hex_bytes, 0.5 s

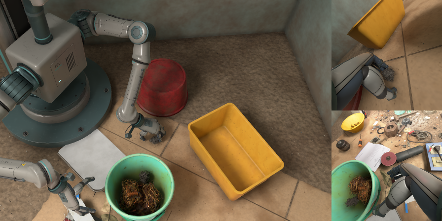R -204 1274 452, 63 64 44, 4 54 -84, 93, tips 15 -10 122, 21 103 119, 4 105 123, -13 105 119, -28 101 98. L 10 1494 806, 5 100 -3, -100 5 0, 62, tips 15 -9 122, 21 -86 123, 4 -86 122, -13 -87 119, -28 -87 105. Camera 1516, 4 84 54, 100 -5 0

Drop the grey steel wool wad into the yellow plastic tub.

80080080080080080000080080080080080080080080080080080080080080080081C7C57D67F68149D84997FD8218018007DB8057FF7E480D7FF7DE7FC7FF7E37F4
